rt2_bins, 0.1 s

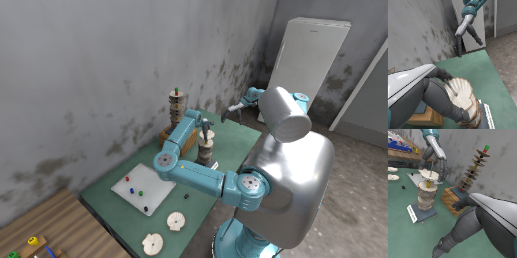R 431 -253 267, -17 25 -95, 83 55 0, 96, tips 15 -13 123, 24 106 124, 7 106 125. L 464 -33 276, -25 -17 -95, -56 83 0, 84, tips 15 1 124, 24 -99 125, 6 -97 125. Base. Camera 5 625 930, 51 -60 -61, -74 -67 4

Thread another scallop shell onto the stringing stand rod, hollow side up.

0 128 128 128 128 128 128 0 128 128 128 128 128 128 128 128 128 128 128 124 128 128 128 71 128 134 127 128 123 127 128 126 128 128 128 128
